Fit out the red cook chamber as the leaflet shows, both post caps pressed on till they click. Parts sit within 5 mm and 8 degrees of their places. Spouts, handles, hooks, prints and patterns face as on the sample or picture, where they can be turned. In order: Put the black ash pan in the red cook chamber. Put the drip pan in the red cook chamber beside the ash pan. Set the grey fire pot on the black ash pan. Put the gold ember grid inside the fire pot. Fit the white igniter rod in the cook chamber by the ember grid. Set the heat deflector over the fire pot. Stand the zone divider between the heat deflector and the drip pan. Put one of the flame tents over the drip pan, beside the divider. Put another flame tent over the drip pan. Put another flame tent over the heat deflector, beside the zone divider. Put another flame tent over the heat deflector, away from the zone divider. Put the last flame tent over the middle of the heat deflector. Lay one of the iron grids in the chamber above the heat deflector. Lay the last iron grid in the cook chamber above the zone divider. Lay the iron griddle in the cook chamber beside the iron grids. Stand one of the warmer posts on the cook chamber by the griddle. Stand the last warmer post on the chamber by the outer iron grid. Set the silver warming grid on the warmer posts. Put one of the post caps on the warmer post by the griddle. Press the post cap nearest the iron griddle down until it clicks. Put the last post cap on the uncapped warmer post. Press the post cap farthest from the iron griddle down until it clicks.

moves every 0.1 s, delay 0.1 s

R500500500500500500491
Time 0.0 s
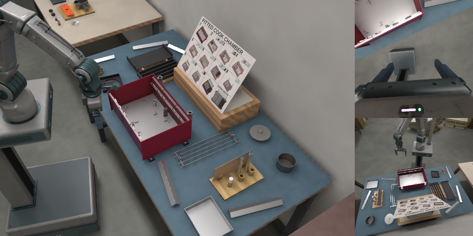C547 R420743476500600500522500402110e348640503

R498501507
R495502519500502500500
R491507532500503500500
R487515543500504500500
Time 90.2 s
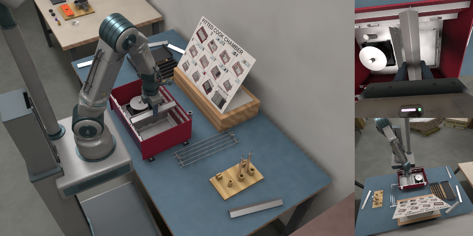C547 R470779515501600499550499414036e452645474

R501500500
R501504500
R501511499
R500515499
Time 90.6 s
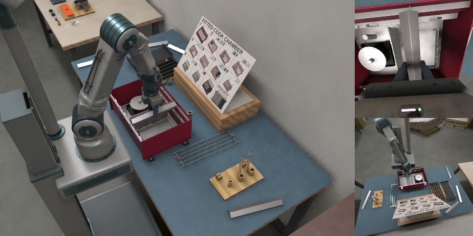C547 R470781515501600499550499414036e454646475

R500514500
R500511500
R500509500
R500509500
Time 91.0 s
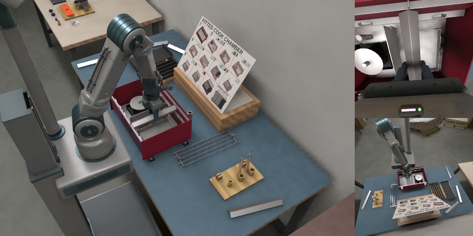C547 R470786515501600499550499414036e458649479

R500509500
R500507499
hold
hold
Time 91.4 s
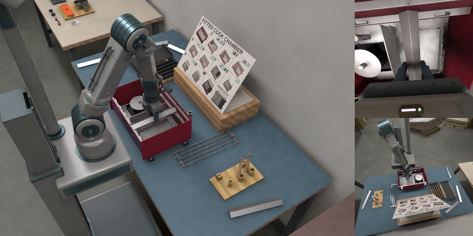C547 R470789515501600499550499414036e460650482

hold
R500501500500500500510
R500501500500500500505
hold
hold
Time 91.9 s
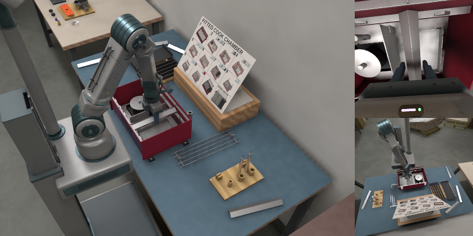C547 R470789515501600499550499414041e460650482

R500497500
R500486500
R501473499
R504459497
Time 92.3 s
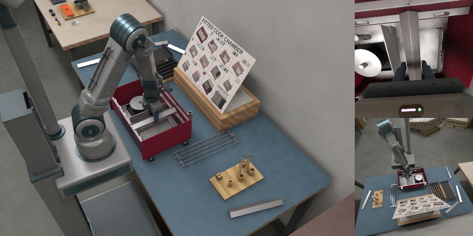C547 R470785515501600499550499414041e456647477

R508450492500501500515
R516452484
R525461475500502500500
R535477468500502501500
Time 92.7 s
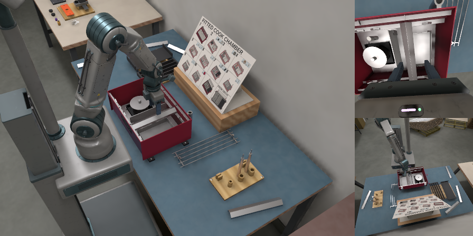C547 R475766510501600499549499413056e439639465

R539491463500502501500
R541502461500503500500e518506481
R542508461500503500500
R541512461500503500500
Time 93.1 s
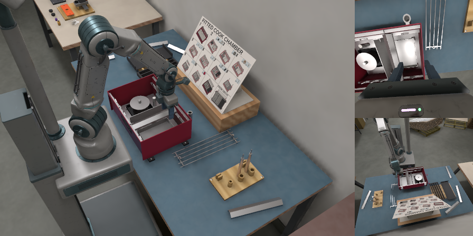C547 R491763495500600500546500411056e445641457

R541512461499503500500
R541512461499503499500
R541512462500504499500
R541512462500504499500
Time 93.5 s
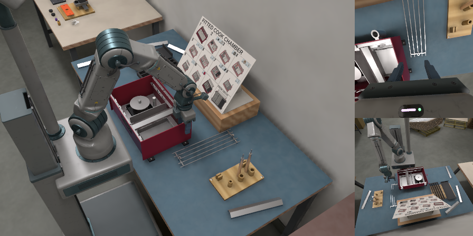C547 R509768478500600500542500409056e456647449

R541511462500504499500
R541511462499503500500e525520477
R540512461499503500500
R540512462500504499500
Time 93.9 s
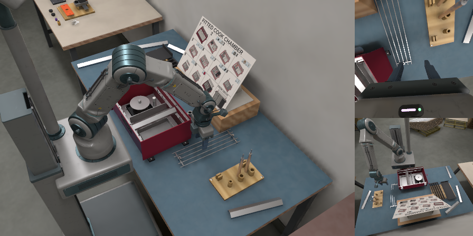C547 R526773461500600499537499407056e467655439

R540511462500504499500
R541511462500503500500
R541512462500503500500
R541512462500503499500
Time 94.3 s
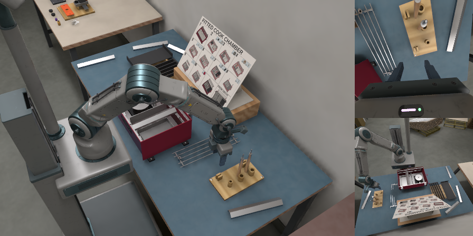C547 R544778445500600500532500405056e477667431

R540511462499503499500e521532482
R540512462499503499500
R540512462500503499500
R540513463500503500500
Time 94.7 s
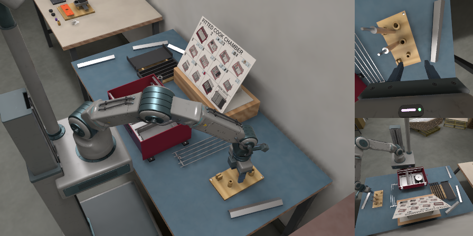C547 R561783428500600499528499404056e486682424

R538514465
R531516472500501499500
R522514480500501499500
R511508490
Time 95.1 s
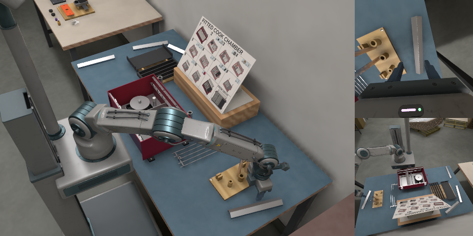C547 R575789415500600500525500403056e495699422

hold
hold
hold
R501511500
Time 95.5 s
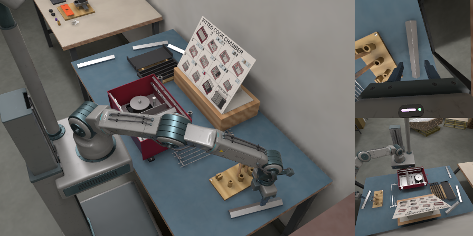C547 R577790413500600500525500403056e495700422

R501522500
R501532500499500500500
R501535500
R500533500
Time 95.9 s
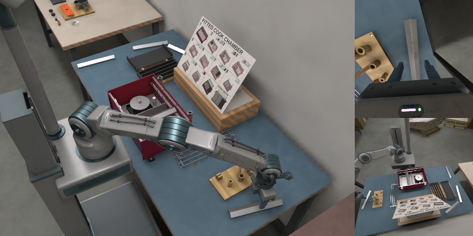C547 R577801413500600499525499403056e498707423

R500528500
R500521500
R500515500
R500507500
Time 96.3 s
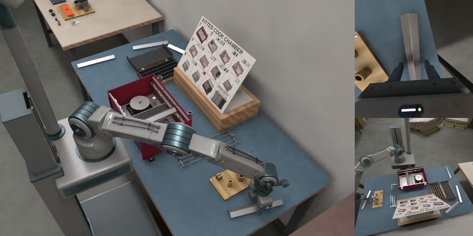C547 R577812413500600499525499403056e499714423

hold
R500500500
R500500499500500500460
R500500500500500500460
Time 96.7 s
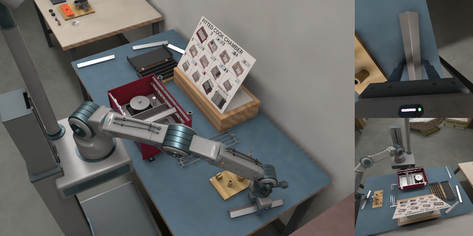C547 R577813413501600499525499403055e499714423

R499500500500500500460
R499500500500500500490
R498494500500500500490e497496495
R495483501500500500490
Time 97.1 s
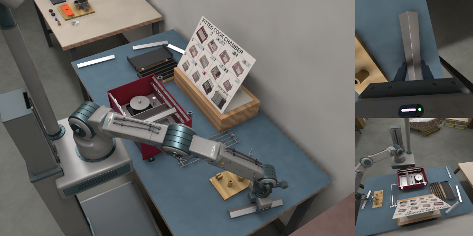C547 R577813413500600499525499403036e499713422

R485473504500499499500
R469471508
R457474509500498500500
R451478510501498501500
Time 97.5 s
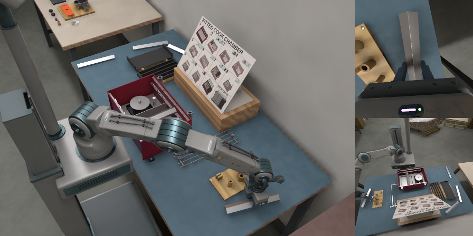C547 R568803415502600498526498404036e491695419

R450482511501498501500
R449484512500497501500
R449485513500497501500
R449485514500497501500
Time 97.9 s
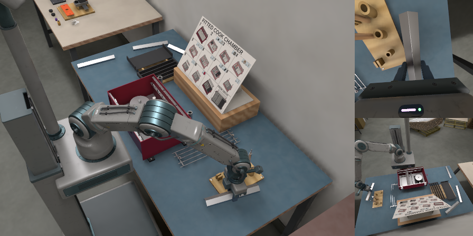C547 R547795420501600499530498405036e479676420

R450485516501497501500
R451485518501497500500e471469507
R453485521500497500500e472470510
R454484525500497501500
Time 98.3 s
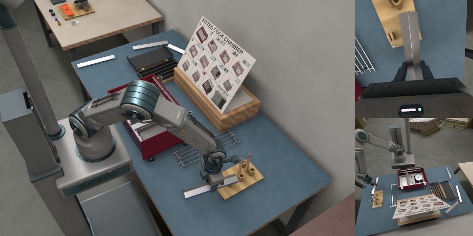C547 R525789427501600499534499406036e467662423

R456484528500497501500
R459485531500497501500
R462485534500496500500
R465484537500496500500
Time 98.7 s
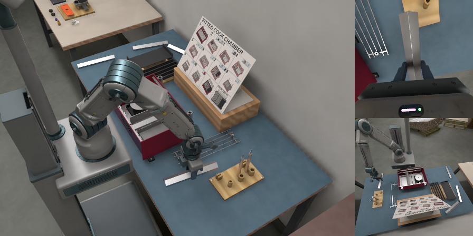C547 R507783439501600499538499408036e456650433

R468484540501497501500
R471485543501497501500
R476486546500497501500
R479486548500497500500
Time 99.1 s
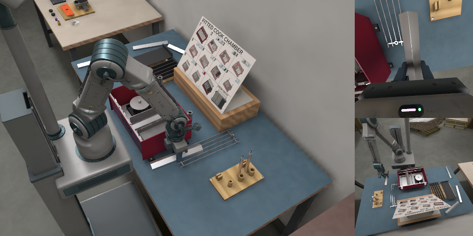C547 R493776459501600499543499410036e447643445

R482486549500497500500
R483486550501497500500e486494520
R484488551501497500500e489496517
R484491550501497501500
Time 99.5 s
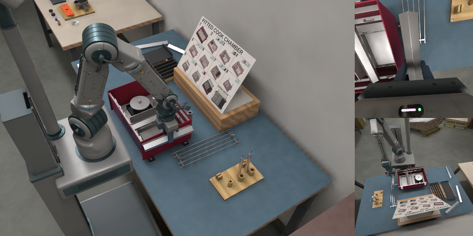C547 R486771478501600499546498411036e440640455

R484498550
R485509548500498500500
R489519536
R494524519501499500500
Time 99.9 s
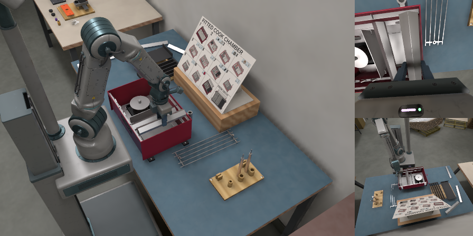C547 R479772498501600498550498413036e447642462

R498520506
R499510501
hold
hold
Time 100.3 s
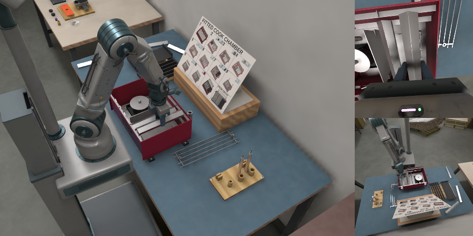C547 R478779501501600500550499413036e453644465

hold
R501507500
R501514500
R501515500
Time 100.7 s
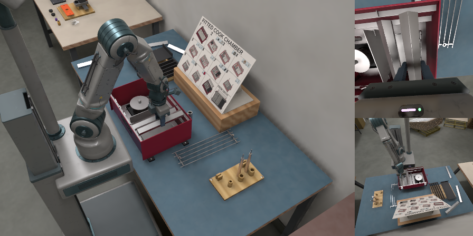C547 R478781501501600500550499413036e456646466

R500511500499500500500
R500509500
R500509500
R500509500
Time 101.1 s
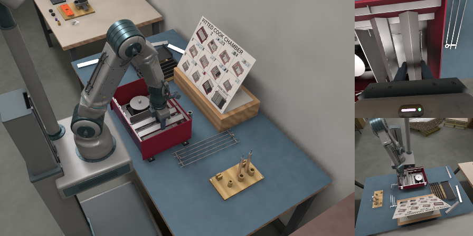C547 R479786501501600499550498413036e460648470

R500508500
R500504500
R500501500
hold
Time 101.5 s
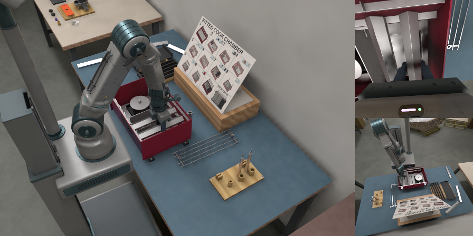C547 R479789501501600499550498413036e461649472

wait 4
R500501500
hold
hold
R500501499500500500510
R500501499500500500505
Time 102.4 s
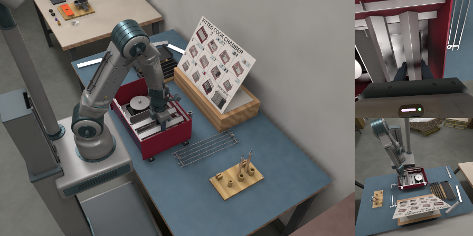C547 R479789501501600499550499413036e461649472

hold
hold
R500495500
R500486500
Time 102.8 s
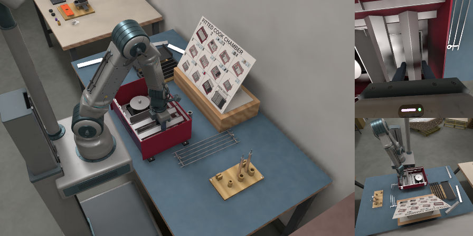C547 R479788501501600499550499413041e461649471

R501474500
R500464500e471484476
R500464500
R499471500
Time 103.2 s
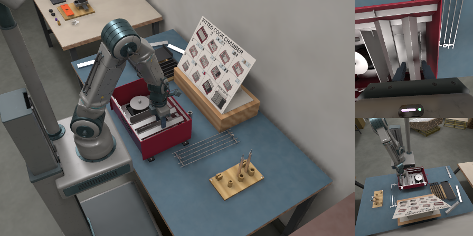C547 R479777501501600499550498413041e450643463

R499482501
R500492500
hold
hold
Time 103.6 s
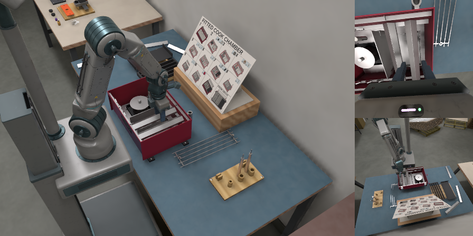C547 R478770501501600499550499413041e444641462

hold
B498500503
B492500514
B482500530
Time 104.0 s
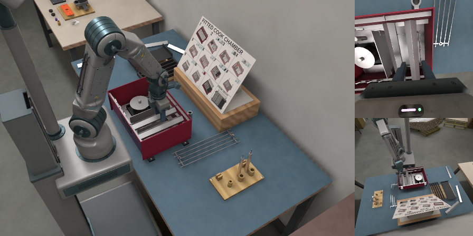C547 R477771501501600499551499414041e443641462

R498499500500499500500 B473499547
B466498559
R499500501 B461498567
B457497570
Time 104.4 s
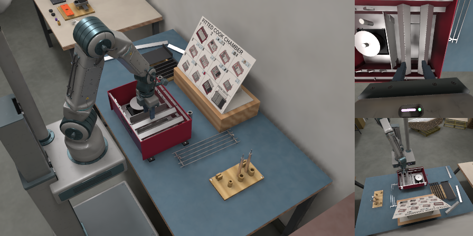C547 R460770506501600499563499422041e430641462

B456497573
B457497572
B461497565
B467498555
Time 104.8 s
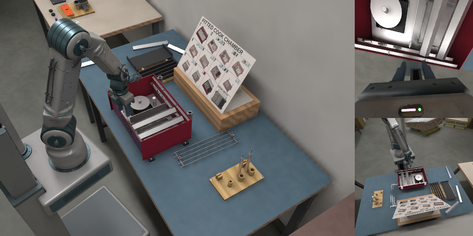C547 R432770507501600499578499437041e412641458

B474498543
B482499528
R501500500 B491499514
R502500500 B500499506
